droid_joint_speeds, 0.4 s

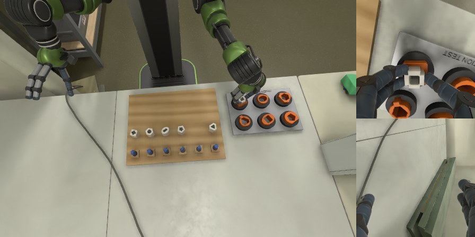R joints 14 -17 138 0 -103 0, 460 -317 255, 82 -21 -53, 51 -13 85, 126, tips 0 -75 146, 12 74 147, -12 74 147. L joints 11 -1 98 -38 -96 -92, 442 356 58, 3 -3 -100, -23 97 -4, 24, tips 0 21 145, 12 -19 146, -12 -22 147. Torso joints 645. Base. Camera 771 99 742, -36 -3 -93, 7 100 -6

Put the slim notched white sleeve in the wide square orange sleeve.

[0.00, 0.00, 0.00, 0.00, 0.00, 0.00, 0.00, 0.000, 0.000, 0.000, 0.000, 0.000, 0.000, 0.000, 0.000, 0.000, 0.00, 0.00, 0.00, 0.00, 0.00, 0.00, 0.73, 0.000, 0.019, 0.002, 0.000, -0.017, 0.001, 0.000, -0.015, 0.002, 0.000, 0.000, 0.000, 0.000]
